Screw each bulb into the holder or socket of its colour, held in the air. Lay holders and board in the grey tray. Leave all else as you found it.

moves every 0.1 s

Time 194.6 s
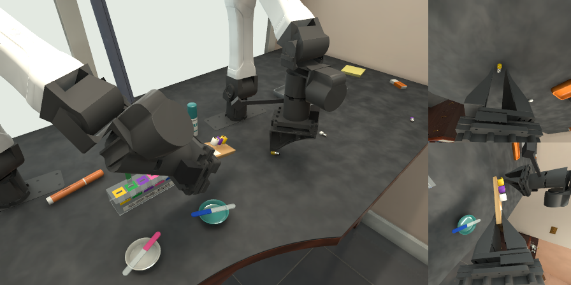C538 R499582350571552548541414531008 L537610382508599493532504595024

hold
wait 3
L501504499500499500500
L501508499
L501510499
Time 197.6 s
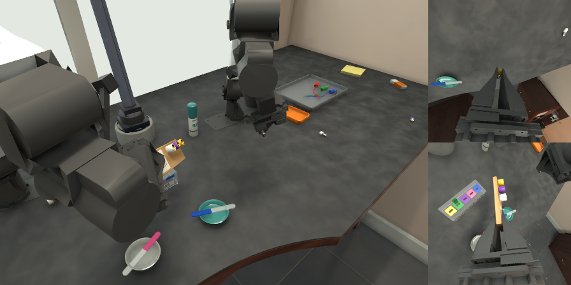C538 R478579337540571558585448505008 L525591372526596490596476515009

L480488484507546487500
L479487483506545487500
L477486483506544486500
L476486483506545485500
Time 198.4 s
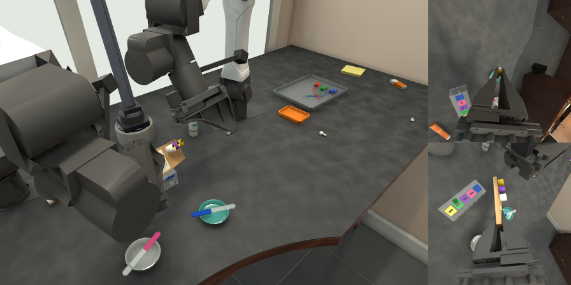C538 R478579337540571558585448505008 L507581359536587466536453419009

L463491486504541483500
L461494487503537484500
L465501491502525489500
L473505495500513494500
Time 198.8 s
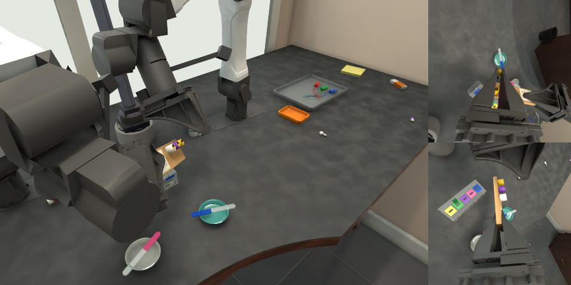C538 R478579337540571558585448505008 L493579355534582453487455412009

L484505498
hold
hold
L500500499
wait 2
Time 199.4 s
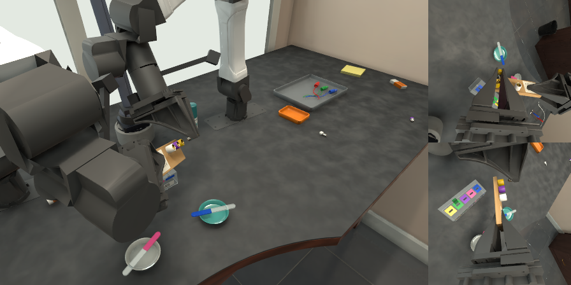C538 R478579337540571558585448505008 L489580355533581452483455412009

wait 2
L497501499500499501500
L494503498499498501500
L493504498
L494504499
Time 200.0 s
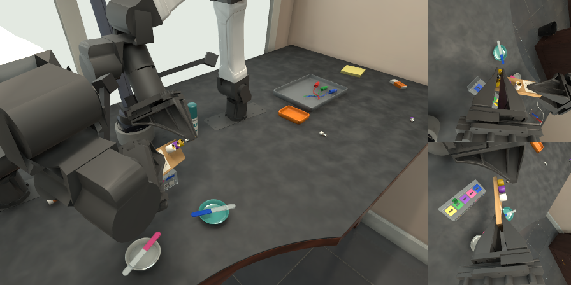C538 R478579337540571558585448505008 L487581354533581452485454412009

L494503500
L494503500499500500500
L496502499494503500500
L497500499488506500500
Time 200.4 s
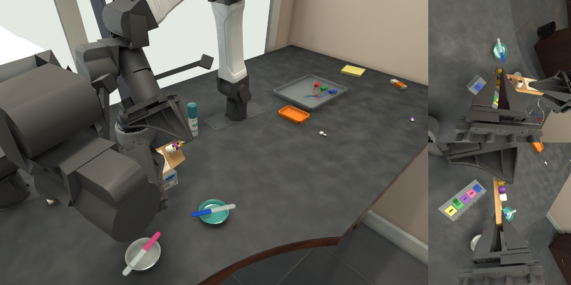C538 R478579337540571558585448505008 L486582354533580449483452414009

L498500499483508500500
R501498501 L499499499481510500500
L500499499480510500500
L501498500482510500500
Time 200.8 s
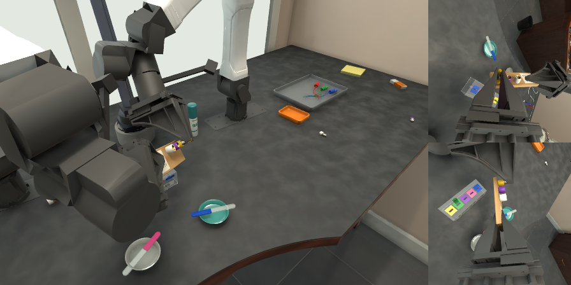C538 R478579337540571558585448506008 L486582354527565429474434430009

L504497500488507500500
L507496500
L506497501498501499500
hold
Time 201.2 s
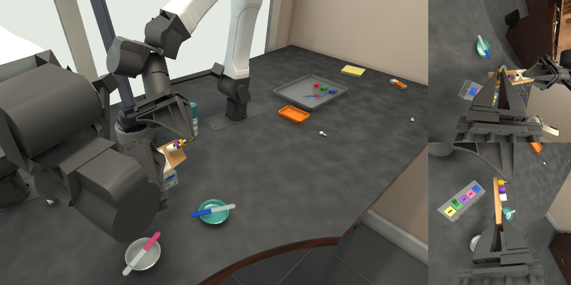C538 R479578337540570559585447505008 L487581354521557421470427439009

hold
hold
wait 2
L503499501500499499511
hold
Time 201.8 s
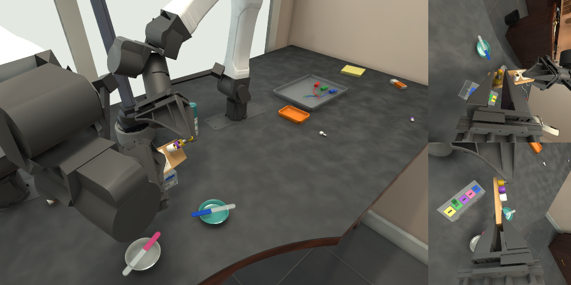C538 R479578337540570559585447505008 L487581354522557421470427439020

hold
hold
L506496500
L513492500500498501500
L518491501503493508500
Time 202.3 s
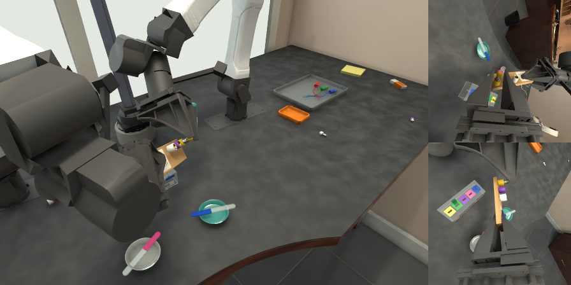C538 R479578337540570559585447505008 L489579354522557421471426439020

L518492501508484519500
L515495502512476528500
L510498503514470532500
L507501504515467532500
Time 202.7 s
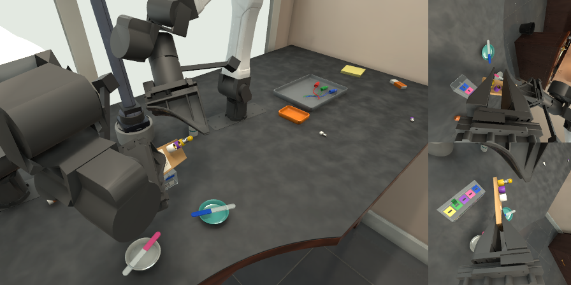C538 R479578337540570559585447505008 L494577354521573435511432427020

L505501504515465531500
L503501504515464529500
L502501503515462527500
L501502503516461525500
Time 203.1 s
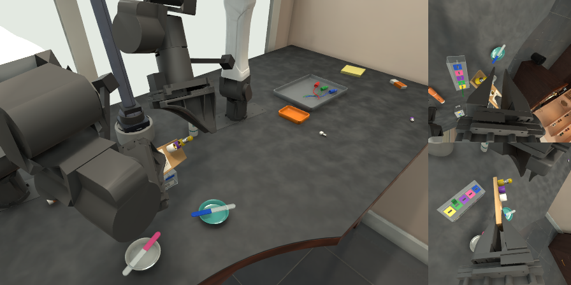C538 R479578337540570559585447505008 L496578355513590459566461435020

L500501503516460524500
L500501503516460522500
L499500502516459521500
L499500502517459520500
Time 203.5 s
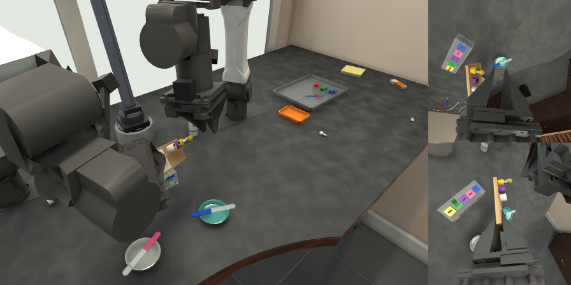C538 R479578337540570559585447505008 L496578355500598482597496475020

L499500501517459519500
L499500501518459518500
L499500501519458517500
L499499501520458517500
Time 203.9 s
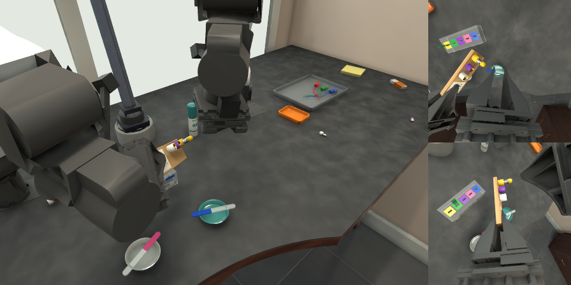C538 R479578337540570559585447505008 L495578356480598500594519529020

L498499500520458517500
L498499499521459516500
L498499499522460516500
L499498499523461515500
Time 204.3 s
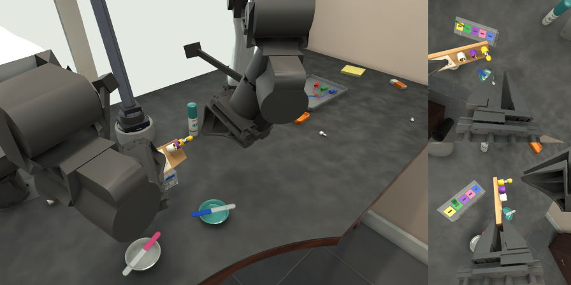C538 R479578337540570559585447505008 L495578356458590509560520577020

L498499499524461516500
L498499499526462516500
L498498499528463516500
L498498498528464516500
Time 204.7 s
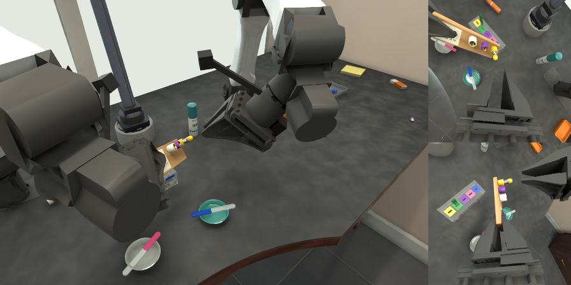C538 R479578337540570559585447505008 L494578355436576510513498599020

L497498497529464517500
L497499497529465518500
L496500497529466519500
L493502498525471517500
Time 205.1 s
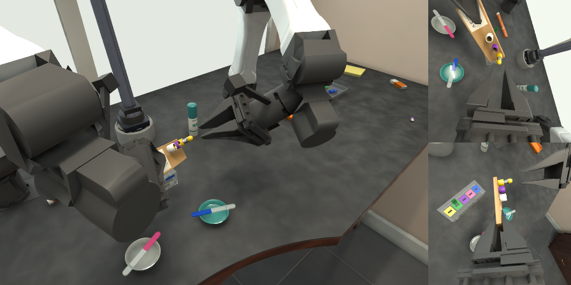C538 R479578337540570559585447505008 L493578355417556502474459587020

L490504498518480512500
L490505499510489507500
hold
hold
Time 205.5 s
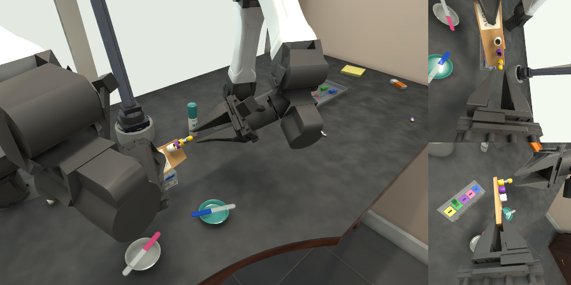C538 R479578337540570559585447505008 L490579354412547494464442573020

hold
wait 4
L495501499499500500500
L490502499498501500500
L490503499499500501500
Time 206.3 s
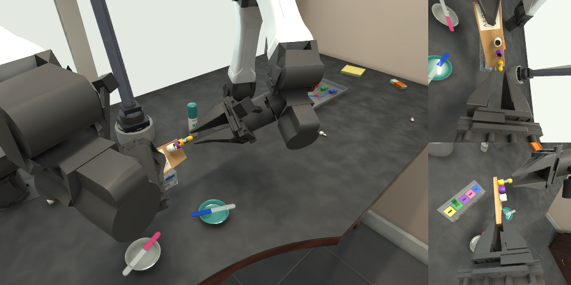C538 R479578337540570559585447505008 L488580354412547494465443574020

L494502500501499501500
L497501500
L498500500500500500487
hold
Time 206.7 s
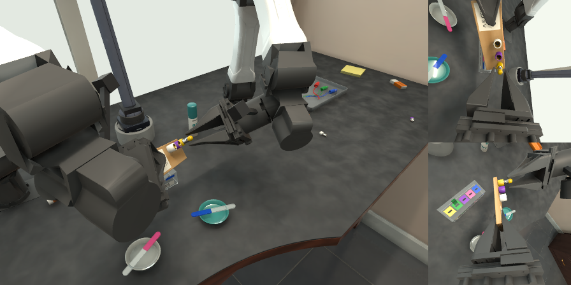C538 R479578337540570559585447505008 L486580354412547494464442574020

L500499500500500500500
hold
L500499500497502500500
L499500500479511499500
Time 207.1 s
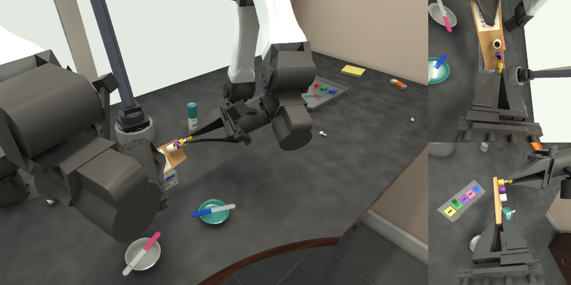C538 R479578337540570559585447505008 L487580354412547494465443574009

L499500500459522497500
R500500500500500500500 L499500500446528496500
R500500500 L500499500442530496500
L500500500442531497500
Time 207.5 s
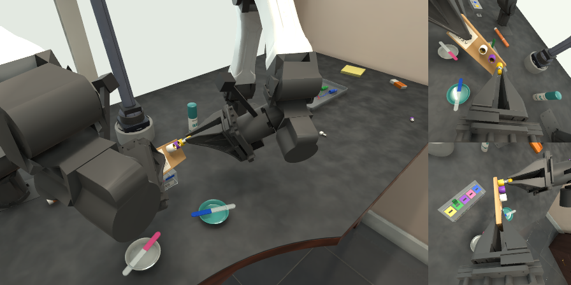C538 R478578337540570559585448505008 L486581354412547494493499600009

L500500500442531497500
L500500500442531497500
L500500499442530497500
L500499499442530497500
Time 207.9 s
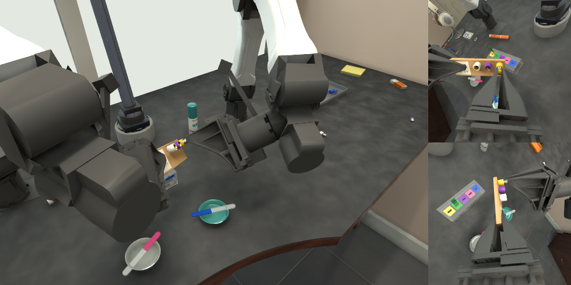C538 R479578337541570559585447505008 L486581354412547495531566568009

L499499499441531497500
L499499499441531497500
L499500499441531497500
L499499499441531497500
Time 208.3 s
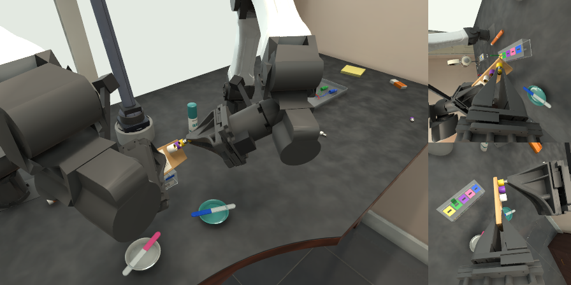C538 R479578337541570558585447505008 L486581354412547495547588489009

L499499499441531497500
L500499498441531497500
L500499498441530497500
L499499498441531497500
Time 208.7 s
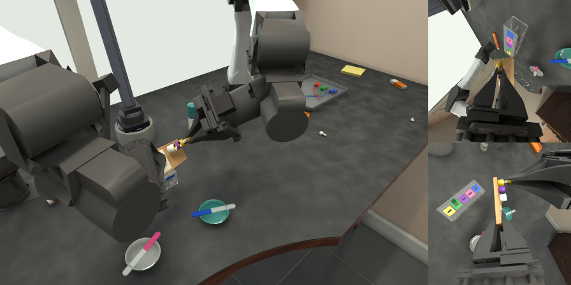C538 R479578337541570558585447505008 L486581354412547495530547417009

L499499499441531497500
L500499499441531497500
L500499499444529497500
L499499500463519498500
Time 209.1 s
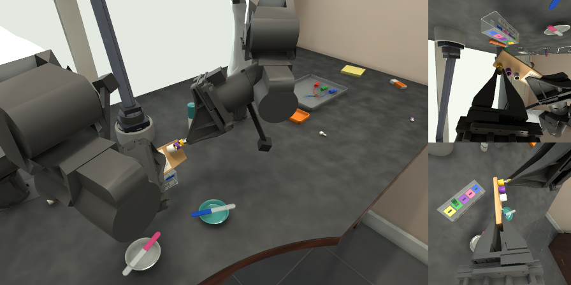C538 R479578337540570558585448505008 L486581353412546495492474404009

L499499500482509499500
hold
hold
L500499500500500500512
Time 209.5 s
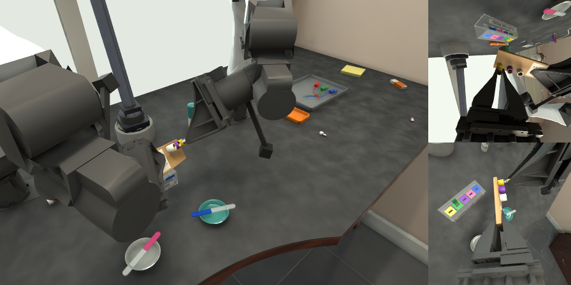C538 R478578337540570559585448504008 L486581353412547495484460410009

hold
hold
hold
L500500500503498501500
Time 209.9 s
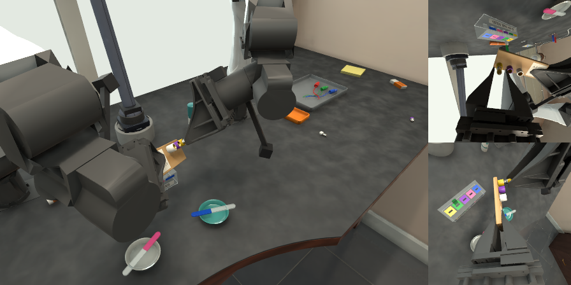C538 R478578337540570559585448504008 L486581353412547495485460409021

L500500500521489502500
L500500500541479503500
L500500500553472504500
L500500501557470504500
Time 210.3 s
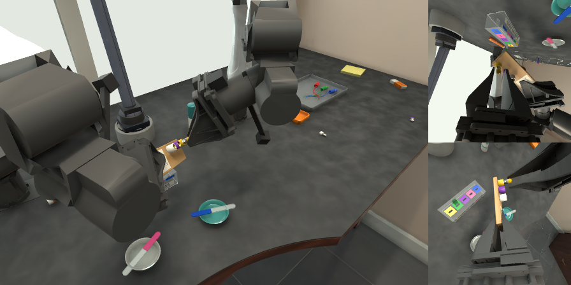C538 R478578337540570559585448504008 L486581353411546494512511401021

L499499502558470504500
L499499501558470504500
L499499501558470504500
L500500501558470504500
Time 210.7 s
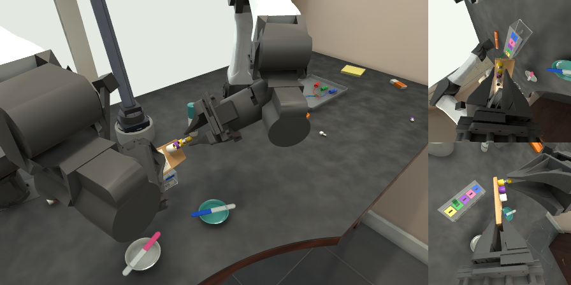C538 R478578337540570559585448504008 L486581354411546495541573446021

L500500500558470504500
L500499500558470504500
L500499499557470503500
L500500500557469503500
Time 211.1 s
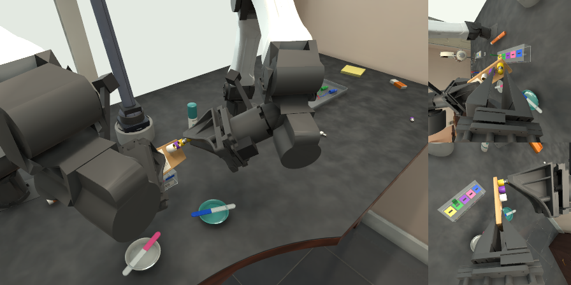C538 R478578337540570559585448504008 L486581354412546495543586527021

L500500499557469503500
L501500499558469504500
L501500499557470504500
L501500500556470504500
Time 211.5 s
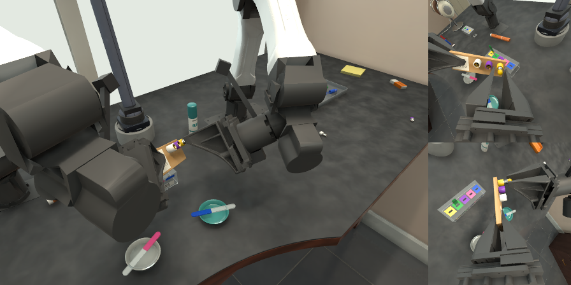C538 R478578337540570559585448504008 L486581354412546494515540590021

L501500499556470504500
L500500499556470504500
L500501499556470503500
L501501500554472503500
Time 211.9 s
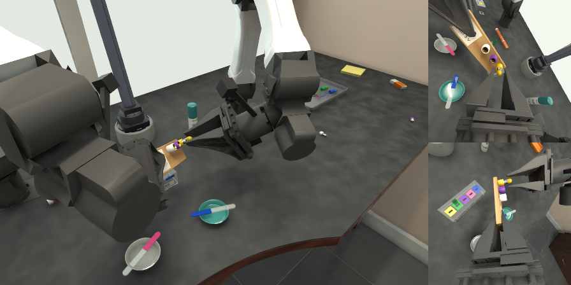C538 R478578337540570559585448504008 L486580354412547494477469592021

L501501500541479503500
L501501500525487502487
L501500500511494500500
L500500500504498500500
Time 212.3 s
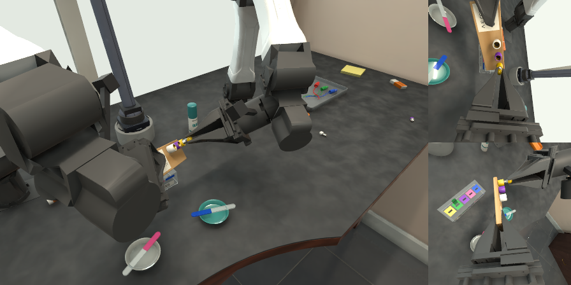C538 R478578337540570558585448505008 L486580354412547494465443574009

hold
L500500500497502500497
L500500500479511499500
L499500501459521497500
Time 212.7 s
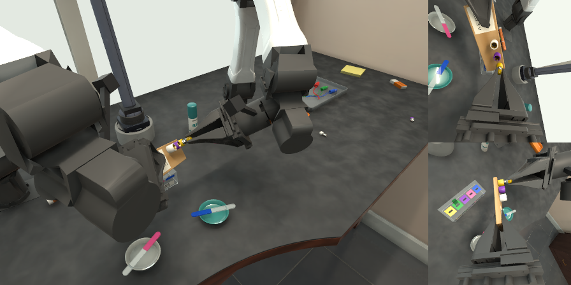C538 R478578337540571559585448505008 L486581354412547494471456585009

L499500501447528496500
L499500501443530496500
L500500500443530496500
L500500500442531496500
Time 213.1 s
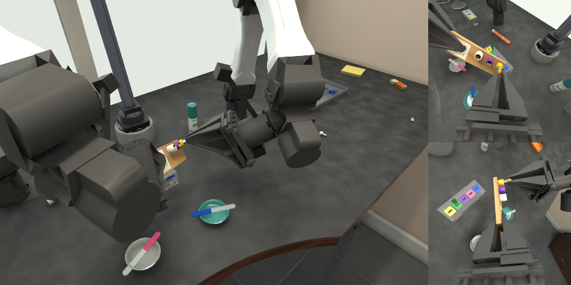C538 R479578337540570558585448505008 L486581354412547494508527596009

L500500500441531497500
L500500499442531497500
L499500499442531497500
L499500499441531497500
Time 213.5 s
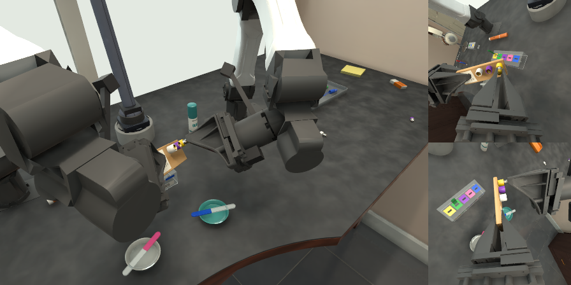C538 R479578337540570558585447505008 L486581354412547495541582541009

L499500499441530497500
L499499499442530497500
L500499499442530496500
L500499498441531496500
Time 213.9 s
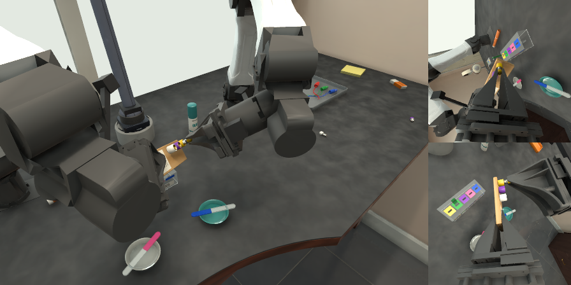C538 R479578337540571558585448505008 L486581354412547494545579458009

L499499498441531497500
L499499498441531497500
L499499498440531497500
L499498498440531497500
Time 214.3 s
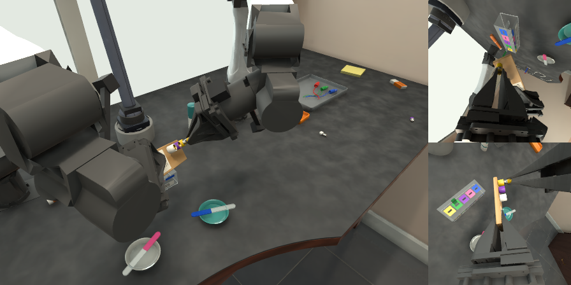C538 R479578337540570558585447505008 L486581354412547494517520404009

L499498499441531497500
L499498499445529497500
L499498500462520498500
hold
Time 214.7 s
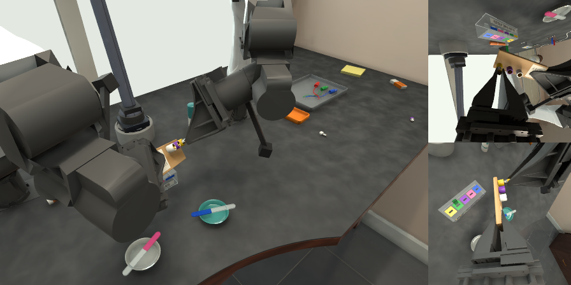C538 R478578337540570559585448504008 L486581354412547495485461409009

L499499500
hold
L500499500499500501512
hold
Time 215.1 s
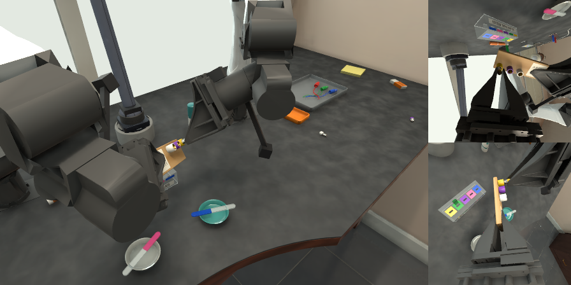C538 R478578337540570559585448504008 L486581354412546494485460410020

hold
L499499500500500500500
L499499500503498500500
L500500499521489502500
L500501500541479503500
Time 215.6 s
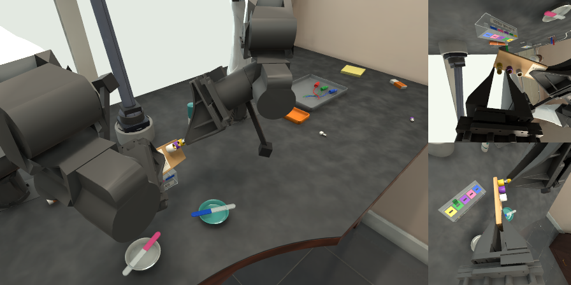C538 R478578337540570559585448504008 L486581354411546494489468406021

L500500500553472504500
L500500501557470504500
L499500501558470504500
L499500501558470504500
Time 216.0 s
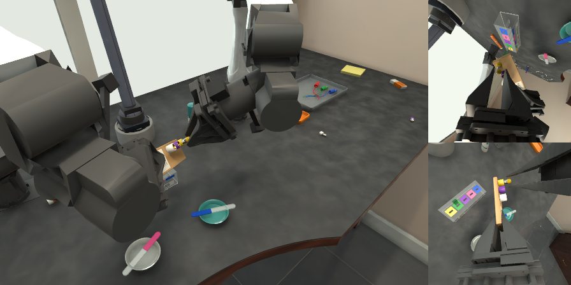C538 R478578337540570559585448504008 L486581354411546494525538411021

L500499501558470504500
L500499501558470504500
L500499500558470504500
L500499500557470504500
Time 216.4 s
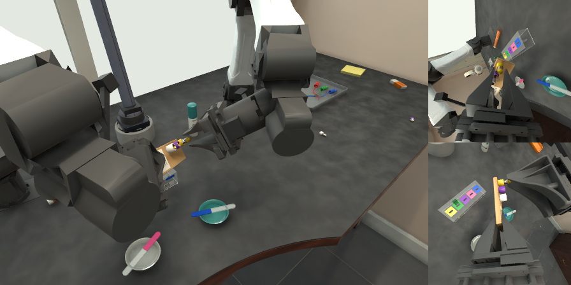C538 R478578337540570559585448504008 L486581354411546494546585475021

L500499500557470504500
L500500500558470504500
L500500499557470503500
L501500499557470503500
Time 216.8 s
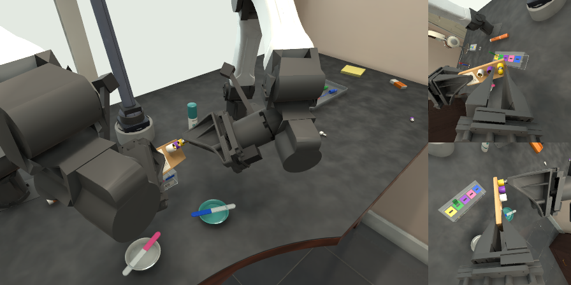C538 R478578337540570559585448504008 L486581354411546494535575556021

L501501499557470503500
L501501499557470504500
L501500499556470504500
L501500500557470504500
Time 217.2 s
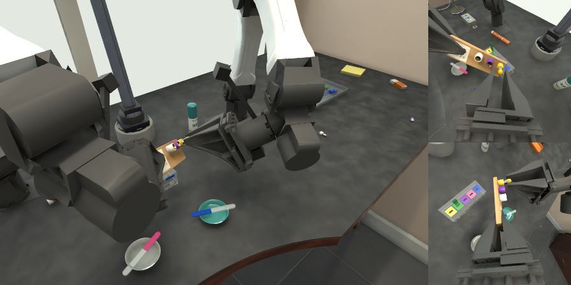C538 R478578337540570559585448504008 L486581354412546494501514599021

L501500500557470504500
L501501499554471503500
L500501499540479502500
L501501500525487501487
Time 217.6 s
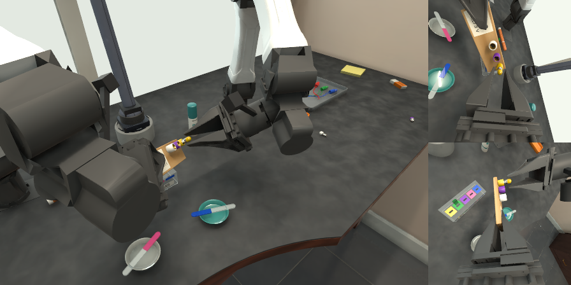C538 R478578337540570559585448504008 L486580354412546494468450580021

L500501500511494501500
hold
L500500500
L500500501497502499500
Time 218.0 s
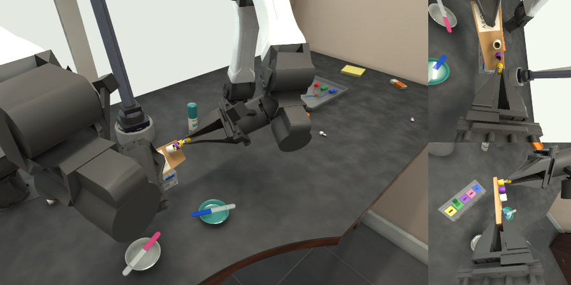C538 R478579337540571558585448505008 L486581354412546494465442574009

L500500501479511498497
L500500501459521497500
L499500501447528496500
L499500501443530496500
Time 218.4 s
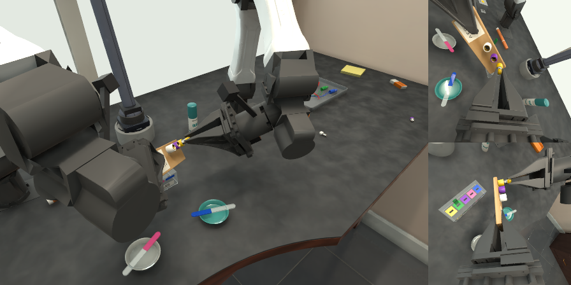C538 R478579337540571558585448505008 L486581354412547494483481597008

L500501500443531496500
L500501500443531496500
L500500500442531496500
L500500499441530497500
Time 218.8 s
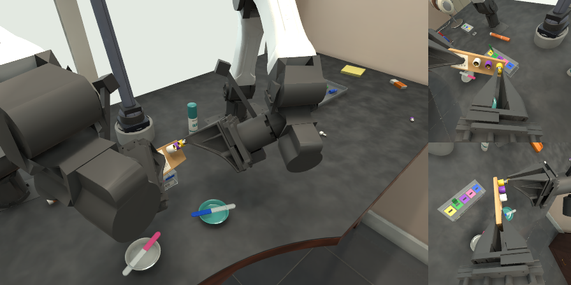C538 R478579337540571558585448505008 L486581354412547495523552582008

L499500499442530497500
L499500499442530497500
L499500499442531497500
L499499498441531497500
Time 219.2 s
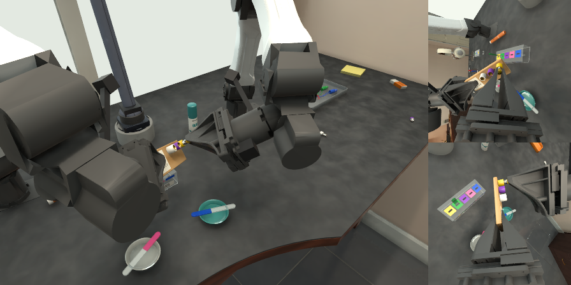C538 R478579337540571558585448505008 L486581354412547495546588511008

L499499498441531497500
L499499498440531497500
L499499498441531497500
L499499498441531497500
